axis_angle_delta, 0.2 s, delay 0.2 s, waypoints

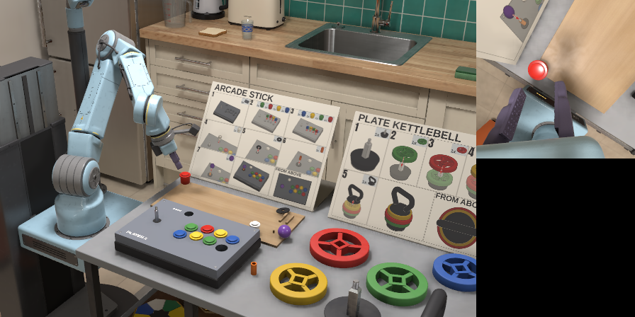R 339 130 88, 28 28 -92, 70 -72 0, 41. Camera 1314 -1195 912, -45 77 -44, 86 51 1

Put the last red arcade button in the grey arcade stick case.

position: -0.5 0.7 -0.4; rotation: 0.53 0.09 0.84 0.3
